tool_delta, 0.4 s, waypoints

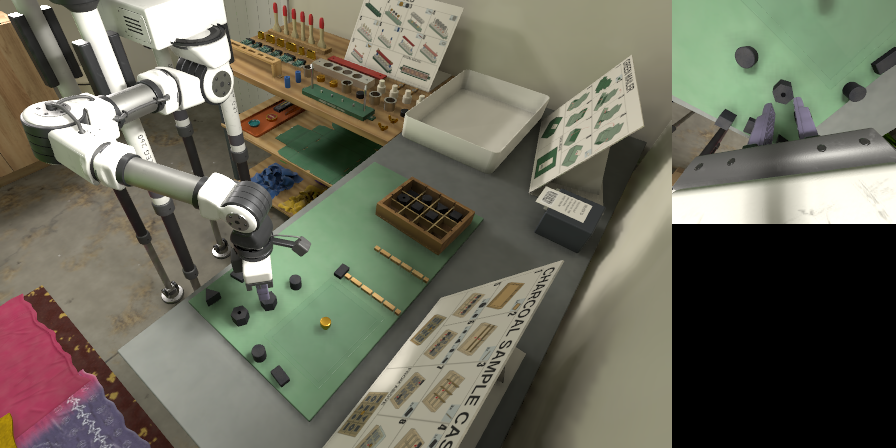R -135 652 443, 0 100 0, 19 0 -98, 28. Base. Camera 1526, 1 72 69, 100 -2 0

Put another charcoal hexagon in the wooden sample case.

R499500502500500500512 B500500500
